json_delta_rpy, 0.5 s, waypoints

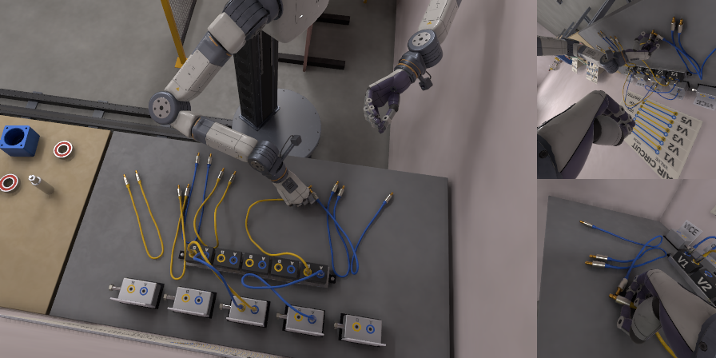R 441 -398 -6, 8 25 -96, 98 -18 3, 1, tips 18 35 104, 20 57 106, 6 44 71, -10 40 63, -21 39 57. L 539 -249 332, 54 -84 4, 72 48 50, 0, tips 14 -46 122, 22 -51 126, 4 -49 125, -13 -51 122, -28 -53 109. Base. Camera 658 -797 1184, -26 29 -92, 76 65 -1

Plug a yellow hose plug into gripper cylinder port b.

{"right": {"position": {"x": 0.3, "y": 0.2, "z": 6.8}, "rotation": {"roll": 0.0, "pitch": 0.1, "yaw": -0.1}, "grip": 0.00, "thumb": {"thumb_x": 1.1, "thumb_y": 10.3, "thumb_z": -3.4}, "index": {"index_x": 0.7, "index_y": -9.9, "index_z": -4.2}, "middle": {"middle_x": 0.0, "middle_y": 0.0, "middle_z": -5.1}, "ring": {"ring_x": 0.1, "ring_y": 1.0, "ring_z": -5.5}, "little": {"little_x": 0.4, "little_y": 0.8, "little_z": -4.6}}, "left": {"position": {"x": 0.6, "y": -0.3, "z": -0.3}, "grip": 0.01, "thumb": {"thumb_x": 4.3, "thumb_y": -21.7, "thumb_z": -10.9}, "index": {"index_x": -2.8, "index_y": 16.3, "index_z": -7.3}, "middle": {"middle_x": 1.1, "middle_y": 5.1, "middle_z": -2.7}, "ring": {"ring_x": 0.0, "ring_y": -0.9, "ring_z": 0.0}, "little": {"little_x": 0.1, "little_y": 0.0, "little_z": 0.0}}}
